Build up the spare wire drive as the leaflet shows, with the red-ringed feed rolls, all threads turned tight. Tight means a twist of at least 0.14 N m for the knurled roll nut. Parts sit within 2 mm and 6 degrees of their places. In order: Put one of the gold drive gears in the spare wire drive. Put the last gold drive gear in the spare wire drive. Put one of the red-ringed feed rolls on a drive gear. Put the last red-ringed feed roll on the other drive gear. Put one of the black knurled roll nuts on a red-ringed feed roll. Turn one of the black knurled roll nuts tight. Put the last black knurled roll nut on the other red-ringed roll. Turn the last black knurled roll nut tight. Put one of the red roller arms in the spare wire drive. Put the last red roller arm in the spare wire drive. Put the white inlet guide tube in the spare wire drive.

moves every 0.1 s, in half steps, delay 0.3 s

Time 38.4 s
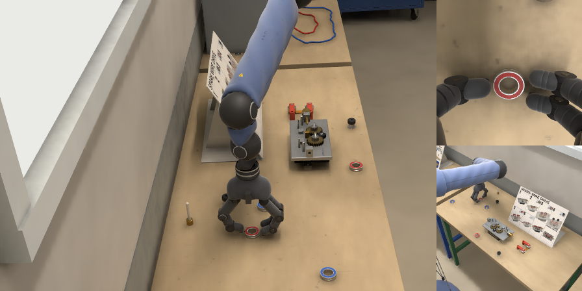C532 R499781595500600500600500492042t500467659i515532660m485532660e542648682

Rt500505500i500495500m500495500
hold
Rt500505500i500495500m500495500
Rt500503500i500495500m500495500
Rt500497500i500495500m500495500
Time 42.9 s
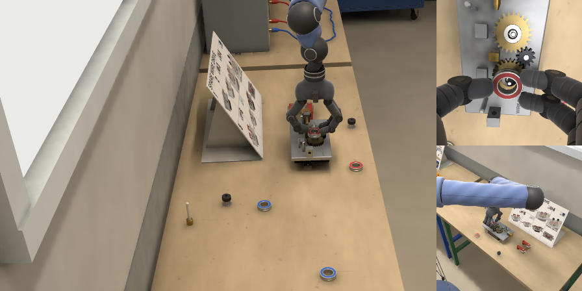C532 R552760681500600500600500493029t500471660i515521661m485523661e584630772

R503502500495500503500
R506504499495500503500
R504506498
R503506497497500503500
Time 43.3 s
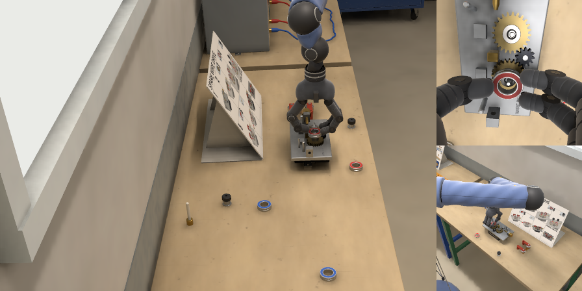C532 R553761681499600499600501493029t500471660i515521661m485523661e586630774

R500506497
R501506498
R503506500
R504506498
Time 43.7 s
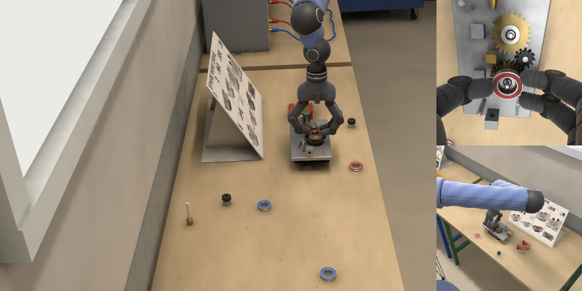C532 R553763681497600497600503493029t500471660i515521661m485523661e587631775

R503504497
hold
hold
hold
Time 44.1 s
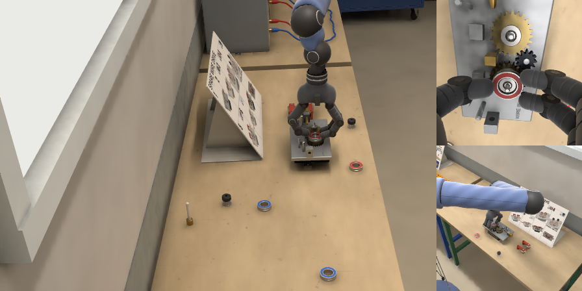C532 R553765681497600496600503493029t500471660i515521661m485523661e587632775

Rt500506497i500496498m500496498
Rt500501500i500499500m500499500
Rt500498500i500502500m500502500
Rt500497500i500503500m500503500
Rt500495500i500505500m500505500
Rt500499500i500506500m500505500
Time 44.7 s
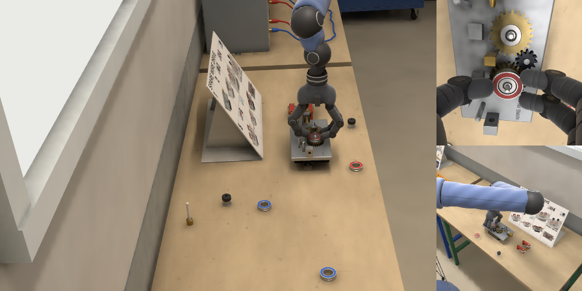C532 R553765681497600496600503493029t500470660i515521661m485523661e587632775

Rt500501499
hold
Rt500502499i500501499
hold
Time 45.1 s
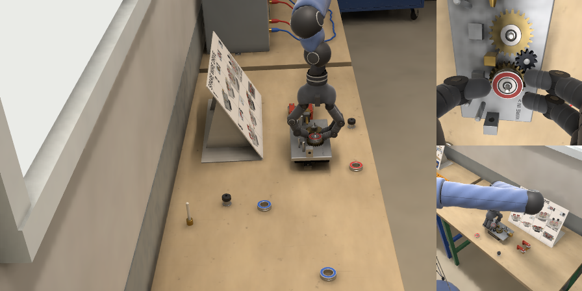C532 R553765681497600496600503493038t500467660i515527661m485528661e587632775

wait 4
R503492500t500497500i500503500m500503499
R503486500
R501476498t500498500
R503468497m500501500
R505460497497498503500
